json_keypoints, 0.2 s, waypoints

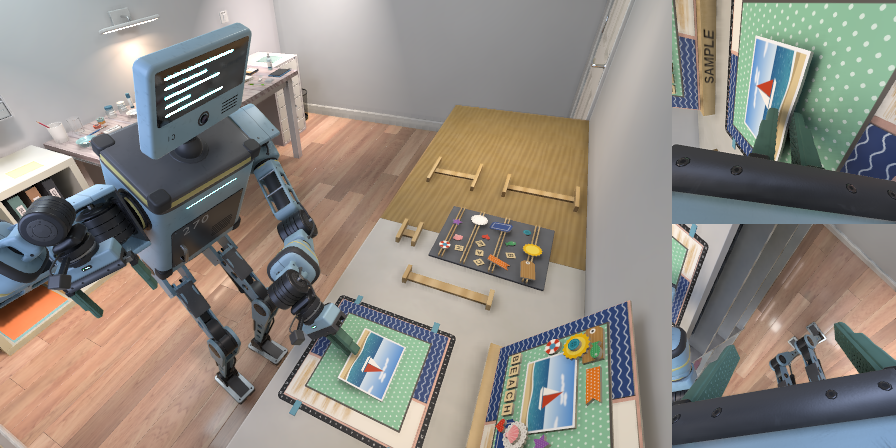R 302 -338 246, 22 13 -97, -48 -85 -22, 110. L 676 -70 33, 73 12 -68, -67 -11 -73, 15. Base. Camera 985 -454 819, -50 60 -63, 80 60 -7
{"right": {"points": [276.1, -353.6, 362.1, 333.2, -283.2, 260.0, 270.7, -393.6, 231.7]}, "left": {"points": [588.6, -84.0, 114.5, 663.8, -71.9, 20.1, 687.5, -68.0, 46.1]}, "base": [0.0, 0.0, 0.000]}

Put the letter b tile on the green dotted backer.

{"right": {"points": [275.6, -354.2, 361.8, 333.0, -283.1, 260.4, 271.3, -393.7, 231.2]}, "left": {"points": [588.3, -85.3, 123.7, 653.8, -74.3, 22.2, 680.0, -70.2, 45.7]}, "base": [0.0, 0.2, 0.000]}
